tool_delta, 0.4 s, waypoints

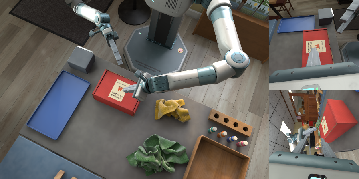R -33 1051 560, 39 12 -91, 8 98 16, 60. L 4 1075 403, -56 81 18, 34 2 94, 0. Base. Camera 1224, 4 93 35, 100 -5 0

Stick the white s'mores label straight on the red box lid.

R500500500500500500500 L498481545502500499500 B500500500
